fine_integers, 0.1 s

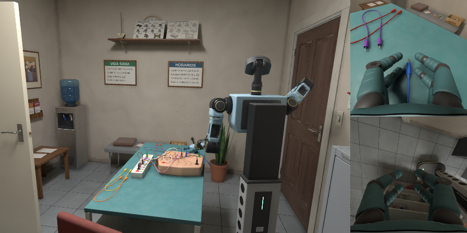R 373 -322 191, -2 -10 -99, -100 0 2, 24, tips 18 -20 131, 19 20 131, -19 20 131, -19 -20 131. L 528 350 28, 71 49 -51, 57 -82 0, 23, tips 19 20 131, 19 -20 131, -19 -22 132, -19 20 131. Base. Camera -1315 644 693, 98 -10 -19, -9 -100 2
37274,-32152,19088,21588,-21653,878,2356,1828,-1964,13098,1857,2012,13117,-1857,2005,13134,-1857,-1964,13115,52765,35025,2824,-23851,-7436,-13664,2295,1864,1956,13113,1857,-1959,13109,-1857,-2188,13167,-1857,2026,13149,0,0,0

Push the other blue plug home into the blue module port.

37248,-32164,19095,21581,-21647,876,2322,1827,-1969,13095,1857,1989,13084,-1857,2033,13112,-1857,-1955,13120,52543,34801,2716,-23243,-6987,-14663,2323,1863,1988,13145,1857,-1921,13136,-1857,-2181,13206,-1857,1979,13136,5,-5,0
